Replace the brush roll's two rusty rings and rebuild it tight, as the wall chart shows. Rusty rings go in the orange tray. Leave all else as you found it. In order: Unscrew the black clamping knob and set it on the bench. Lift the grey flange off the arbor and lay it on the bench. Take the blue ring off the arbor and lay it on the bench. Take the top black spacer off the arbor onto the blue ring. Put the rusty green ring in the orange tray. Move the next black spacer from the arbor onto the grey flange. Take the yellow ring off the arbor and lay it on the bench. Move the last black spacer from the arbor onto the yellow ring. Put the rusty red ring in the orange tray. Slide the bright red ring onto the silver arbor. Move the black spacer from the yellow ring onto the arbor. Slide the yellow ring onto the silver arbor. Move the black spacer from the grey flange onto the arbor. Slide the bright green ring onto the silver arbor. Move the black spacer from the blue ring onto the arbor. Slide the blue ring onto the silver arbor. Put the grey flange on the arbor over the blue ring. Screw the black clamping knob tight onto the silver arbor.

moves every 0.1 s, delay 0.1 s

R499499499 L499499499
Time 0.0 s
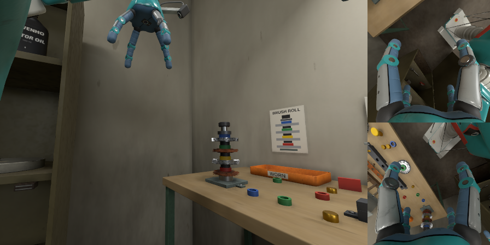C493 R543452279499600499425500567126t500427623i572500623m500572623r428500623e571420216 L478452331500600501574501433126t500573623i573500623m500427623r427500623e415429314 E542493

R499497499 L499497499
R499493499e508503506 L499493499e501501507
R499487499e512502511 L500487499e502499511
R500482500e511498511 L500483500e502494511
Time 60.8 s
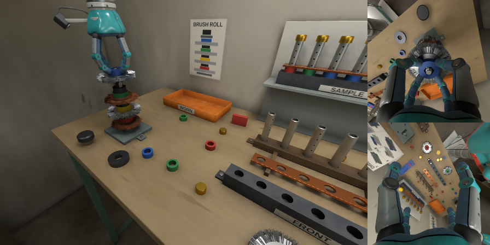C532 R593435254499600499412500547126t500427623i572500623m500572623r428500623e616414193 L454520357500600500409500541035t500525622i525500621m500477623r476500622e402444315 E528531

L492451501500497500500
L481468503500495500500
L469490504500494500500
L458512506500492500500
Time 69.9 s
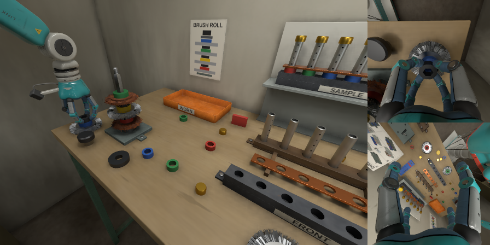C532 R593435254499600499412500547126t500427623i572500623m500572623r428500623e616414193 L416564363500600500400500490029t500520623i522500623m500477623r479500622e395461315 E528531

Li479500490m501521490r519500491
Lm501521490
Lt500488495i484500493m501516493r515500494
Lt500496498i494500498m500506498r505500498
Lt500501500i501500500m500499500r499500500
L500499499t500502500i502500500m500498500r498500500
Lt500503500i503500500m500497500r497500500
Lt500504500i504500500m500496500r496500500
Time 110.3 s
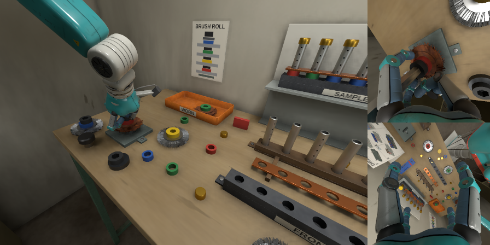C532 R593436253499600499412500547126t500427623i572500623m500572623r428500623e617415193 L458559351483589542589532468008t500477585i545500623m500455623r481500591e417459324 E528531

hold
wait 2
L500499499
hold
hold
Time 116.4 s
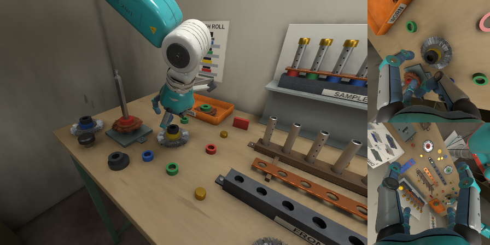C532 R593436253499600499412500547126t500427623i572500623m500572623r428500623e617415193 L492550345483589542589532468008t500477585i545500623m500455623r481500591e447459325 E528531

L475442504
L471445504
L468446504
L468448505
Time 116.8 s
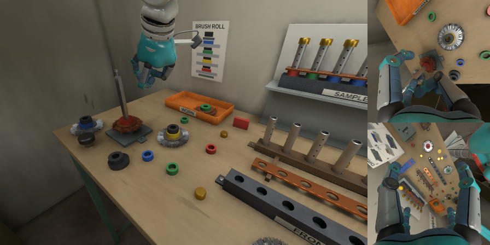C532 R593436253499600499412500547126t500427623i572500623m500572623r428500623e617415193 L481526347483589542589532468008t500477585i545500623m500455623r481500591e431442322 E528531

L469451505
L470457504e464481481
L473475504
L475495504
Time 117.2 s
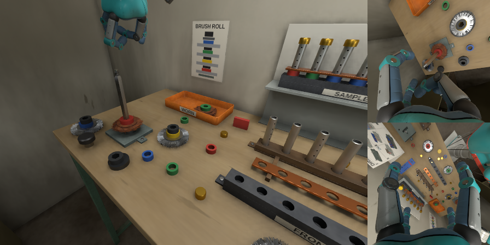C532 R593436253499600499412500547126t500427623i572500623m500572623r428500623e617415193 L468507349483589543589532468008t500477585i545500623m500455623r481500591e413432315 E528531

L479520503
L484540502
L489553501
L493558501e512525515
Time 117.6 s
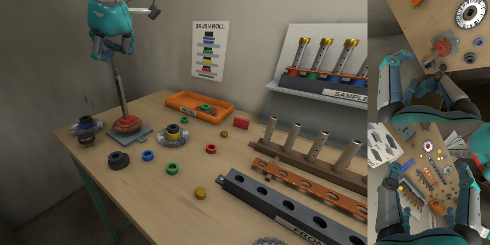C532 R593436253499600499412500547126t500427623i572500623m500572623r428500623e617415193 L460518350483589542589532469008t500477585i545500623m500455623r481500591e407436314 E528531

L495560500e516528516
L496560499e516530515
L497558499
L499553500
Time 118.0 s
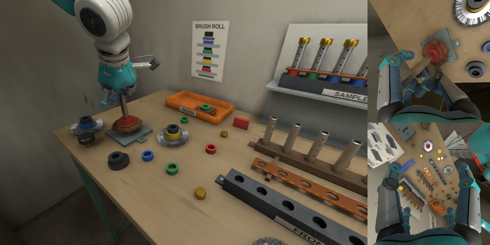C532 R593436253499600499412500547126t500427623i572500623m500572623r428500623e617415193 L458544351483589542589533468008t500477585i545500623m500455623r481500591e412448320 E528531

L499541499
L500529499
L500518499
L500511499
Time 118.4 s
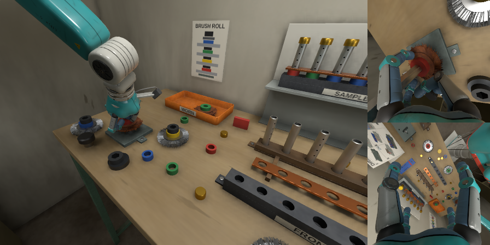C532 R593436253499600499412500547126t500427623i572500623m500572623r428500623e616415193 L458561351483589542589532468008t500477585i545500623m500455623r481500591e418460324 E528531

hold
L500500499
hold
hold
hold
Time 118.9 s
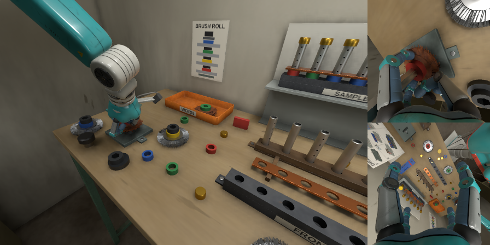C532 R593436253499600499412500547126t500427623i572500623m500572623r428500623e616415193 L458563351483589542589532468008t500477585i545500623m500455623r481500591e419463325 E528531

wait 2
Li486500500m500514500
Li488500501m500512501
Li488500501m500512501
Li488500501m500512501
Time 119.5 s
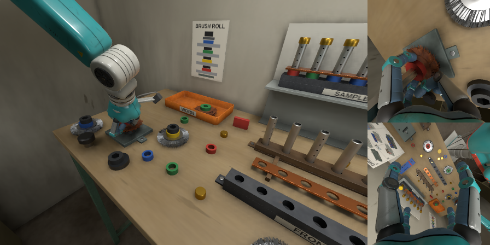C532 R593436253499600499412500547126t500427623i572500623m500572623r428500623e616415193 L458563351483589542589532468002t500477585i538500624m500462624r481500591e419463325 E528531

Li488500501m500512500
Li487500500m500514500
L499502499i486500499m500513499
Li486500498
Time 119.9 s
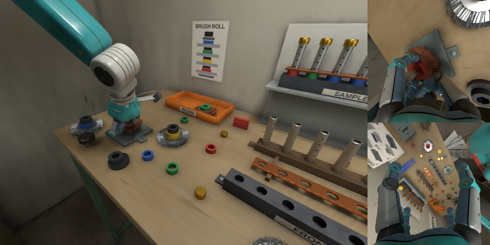C532 R593436253499600499412500547126t500427623i572500623m500572623r428500623e616415193 L458563351483589543589533469000t500477585i535500626m500464626r481500591e419462325 E528531

hold
hold
L499496499
L499487499e496488498
L499472500e493479496
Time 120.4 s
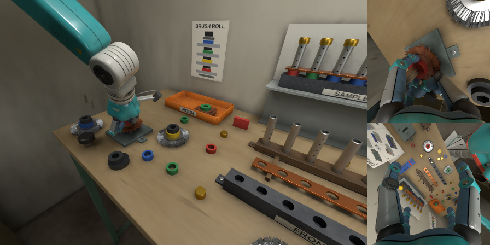C532 R593436253499600499412500547126t500427623i572500623m500572623r428500623e616415193 L458561351483589543589532468000t500477585i533500627m500466627r481500591e418462324 E528531

L500459499e490474494
L500447499e485468490
L499442499e483466487
L500439499e482468485
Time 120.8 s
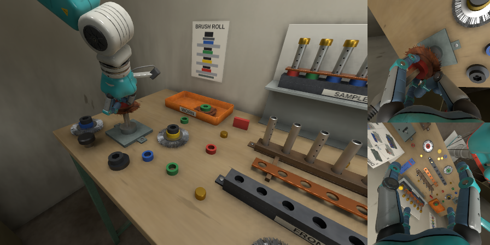C532 R593436253499600499412500547126t500427623i572500623m500572623r428500623e617415193 L458544351483589542589532468000t500477585i533500627m500466627r481500591e414451322 E528531

L500438499e483469483
L500444499
L499453501
L493467508499499499500
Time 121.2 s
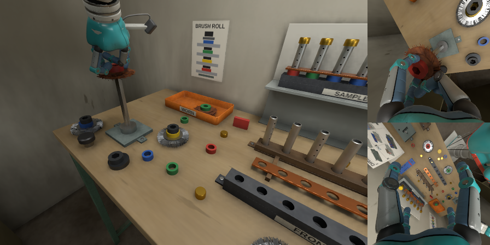C532 R593436253499600499412500547126t500427623i572500623m500572623r428500623e616415193 L458520351483589542589532468000t500477585i533500627m500466627r481500591e406438315 E528531

L485482517498497499500
L475497527498494498500
L468508535497492497500
L464515540496490496500e492510500
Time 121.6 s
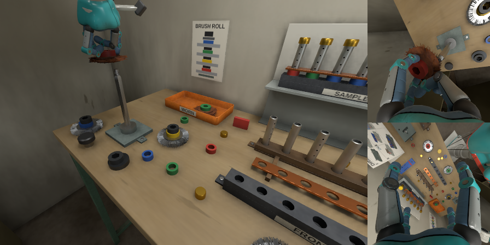C532 R593436253499600499412500547126t500427623i572500623m500572623r428500623e616415193 L450514359483591538592529473000t500477585i533500627m500466627r481500591e400437311 E528531

L463519542495488495500e499510504
L465523540495487495500
L468528537495487496500
L472536533495488497500
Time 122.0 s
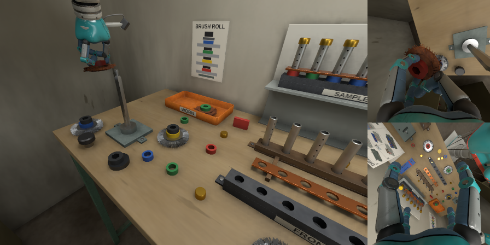C532 R593436253499600499412500547126t500427623i572500623m500572623r428500623e617415193 L434525376483595527597521488000t500477585i533500627m500466627r481500591e399442313 E528531

L478542528496488497500
L485546519497489498500
L491544512497492498500
L496535506498495499500
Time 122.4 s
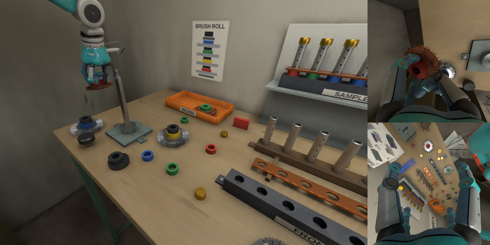C532 R593436254499600499412500547126t500427623i572500623m500572623r428500623e617415193 L426544386483597517598517503000t500477585i533500627m500466627r481500591e406455320 E528531

L498524502500497500500
L500511500
L500501499
hold
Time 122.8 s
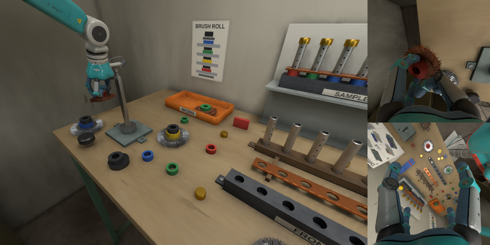C532 R593436253499600499412500547126t500427623i572500623m500572623r428500623e617415193 L425553388483597516598516506000t500477585i533500627m500466627r481500591e410464322 E528531

hold
B500500499
B500500492
B500500479
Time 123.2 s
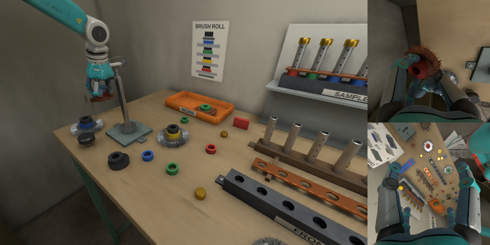C532 R593436253499600499412500547126t500427623i572500623m500572623r428500623e617415193 L425553388483597516598516506000t500477585i533500627m500466627r481500591e410464322 E528531

L501498499 B500500462
R500498497 B500499448
R501499498 L502498500 B500497439
B500495432
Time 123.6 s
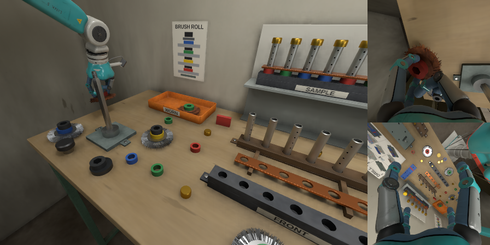C532 R593436253499600499412500547126t500427623i572500623m500572623r428500623e617415196 L425553388483597516598516506000t500477585i533500627m500466627r481500591e408464321 E528531

B500494427
L501498499 B500491429
R500499499 B500489436
B500486444
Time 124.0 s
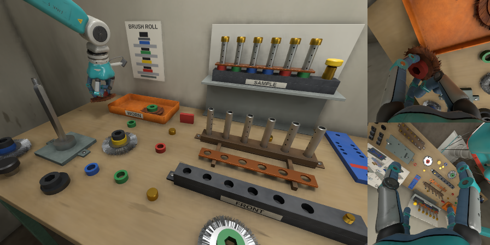C532 R593436253499600499412500547126t500427623i572500623m500572623r428500623e617415196 L426553388483597516598516506000t500477585i533500627m500466627r481500591e408464320 E528531

L499498500 B500484454
B500482466
L498498499 B500481480
R499498499
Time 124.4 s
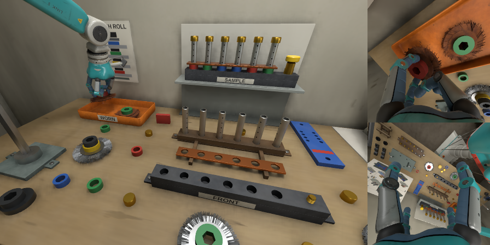C532 R593436253499600499411500547126t500427623i572500623m500572623r428500623e617415193 L426553388483597516598517506000t500477585i533500627m500466627r481500591e410464322 E528531

hold
L499497498
hold
R500499500
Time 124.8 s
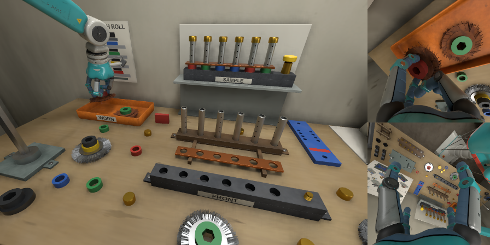C532 R593436253499600499412500547126t500427623i572500623m500572623r428500623e617415193 L425553388483597516598516506000t500477585i533500627m500466627r481500591e410464322 E528531

hold
hold
hold
hold
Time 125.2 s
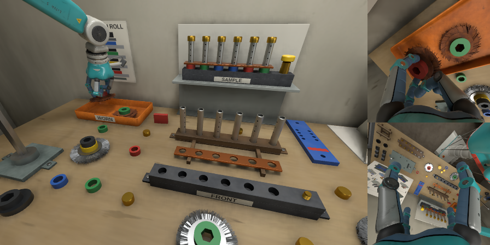C532 R593436253499600499411500547126t500427623i572500623m500572623r428500623e617415193 L425553388483597516598516506000t500477585i533500627m500466627r481500591e410464322 E528531

L500499500
L497501498500499500500 B500500500
L491507496500498500500
L490514494
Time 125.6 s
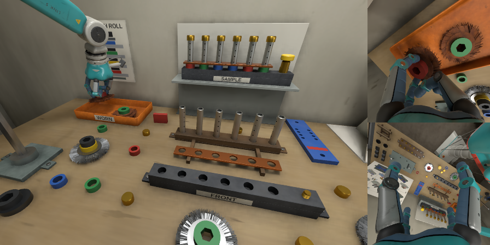C532 R593436254499600499412500547126t500427623i572500623m500572623r428500623e617415194 L425554387483597515598516507000t500477585i533500627m500466627r481500591e409464321 E528531

R499498500 L487523496500498500500
R500500505 L494526499
R499499502500499500500 L496521499500499500500
R498498496 L499513497
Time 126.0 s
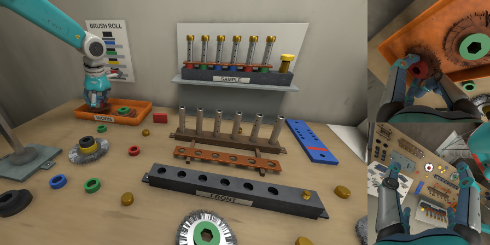C532 R593436254499600499411500546126t500427623i572500623m500572623r428500623e616415192 L421564386483597514598516509000t500477585i533500627m500466627r481500591e410469322 E528531

R499498494 L500509498
R501499497500501500500 L503506500
L503503501500501500500
R500499501
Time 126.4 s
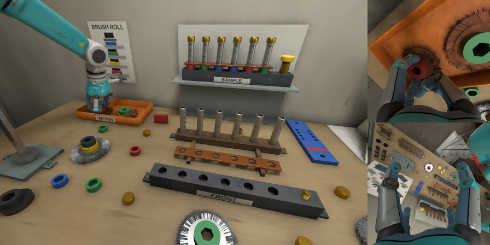C532 R593436253499600499411500546126t500427623i572500623m500572623r428500623e616415194 L421568386482597515598517510000t500477585i532500627m500465627r481500591e411474323 E528531

L502503500
Li490500498
Li516500500m500489500
Li517500500m500483499
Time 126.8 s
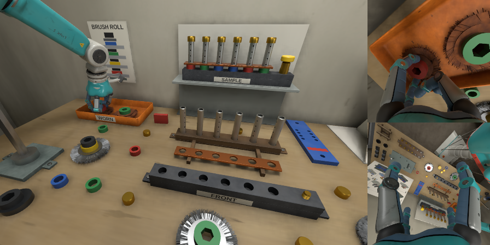C532 R593436253499600499412500547126t500427623i572500623m500572623r428500623e617415194 L421568387482597516598517509000t500477585i532500627m500465627r481500591e412473323 E528531

Li519500500m500482499
L499502499i509500499m500482498
Li501500500m500496500
Li494500500m500507501
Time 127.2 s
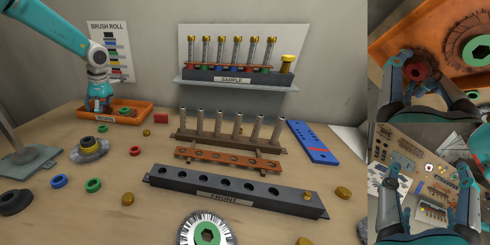C532 R593436253499600499411500547126t500427623i572500623m500572623r428500623e617415193 L421569386483597515598516508018t500477585i549500627m500446626r481500591e412474323 E528531

Li487500500m500512501
Li481500499m500511501
Li481500498m500514500
Li482500498m500516500
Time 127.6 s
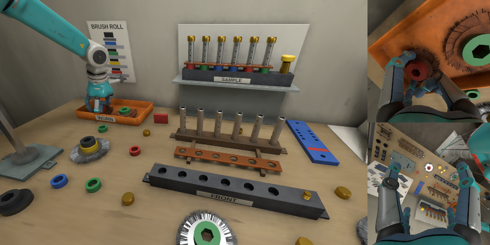C532 R593436253499600499411500547126t500427623i572500623m500572623r428500623e617415193 L421568387483597516598516509009t500477585i540500627m500455627r481500591e412474323 E528531

Li489500499m500517499
Li499500501m500516498
Li509500502m500513498
L501497498i516500501m500510498
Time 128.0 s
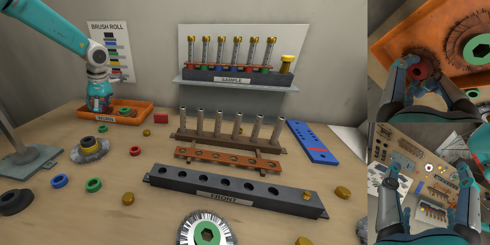C532 R593436253499600499411500547126t500427623i572500623m500572623r428500623e617415193 L421568387482597516598517509002t500477585i532500626m500461627r481500591e412474323 E528531

L501487499
L501471499499503499500i505500500m500489501
L503455496498509499500m500479500
L504458493497510499500i498500498m500484500
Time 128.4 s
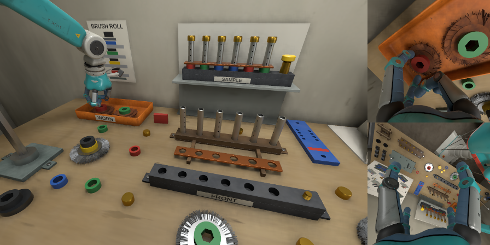C532 R593436253499600499411500547126t500427623i572500623m500572623r428500623e616415193 L422560386483597515599516505000t500477585i545500627m500463627r481500591e410469322 E528531

L503477495i500500498m500495497
Li502500497
L500499500500500500500i501500498m500503498
Li501500498m500502498
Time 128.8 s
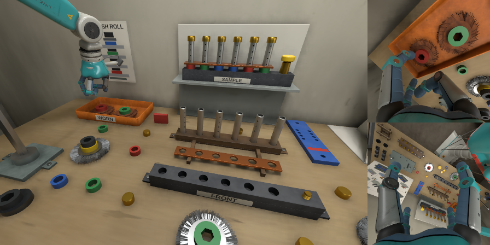C532 R593436253499600499411500547126t500427623i572500623m500572623r428500623e617415193 L423552384485598514599515498009t500477585i544500625m500454625r481500591e406462320 E528531

hold
L501496497500501500500
L506487494499505499500
L510479490498508499500
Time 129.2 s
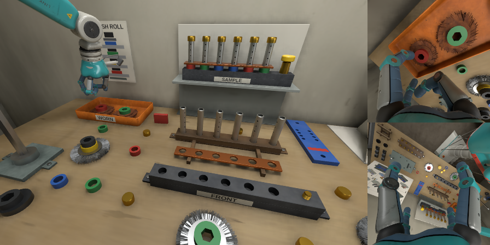C532 R593436253499600499411500547126t500427623i572500623m500572623r428500623e617415193 L424551384485598514599515496008t500477585i545500623m500456623r481500591e406462320 E528531

L512475488498509499500
L516476485498510499500
L528480477497516498500
L539484469496521497500
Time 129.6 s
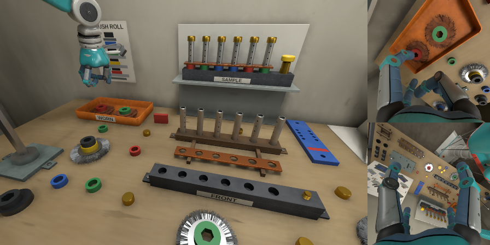C532 R593436253499600499411500547126t500427623i572500623m500572623r428500623e617415193 L430541378489599513597513481008t500477585i545500623m500456623r481500591e402456318 E528531

L544489465496525497500
L545494464496526496500
L545496465496527496500e507495502
L544497466497529495500e511495504
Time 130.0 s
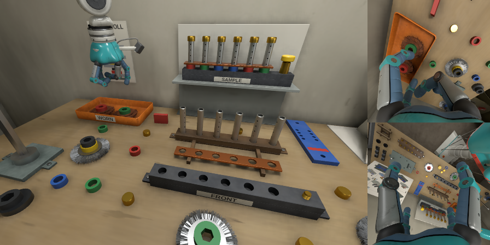C532 R593436253499600499411500547126t500427623i572500623m500572623r428500623e617415193 L450538364498600510584507446008t500477585i545500623m500456623r481500591e401452317 E528531

L543497467498530495500
L543497468499530494500
L543497469499530494500
L544498470500531493500
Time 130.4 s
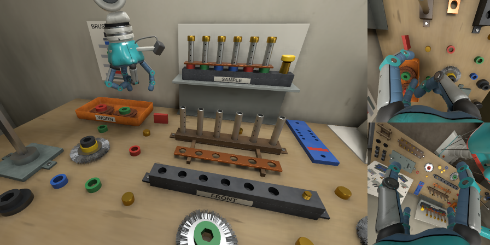C532 R593436253499600499411500547126t500427623i572500623m500572623r428500623e617415193 L469537350509599506553500415008t500477585i545500623m500456623r481500591e406451319 E528531

L544499470501531493500
L544499471502530493500e522503508
L545499472503530493500e525503508
L546499473504530492500e526507508
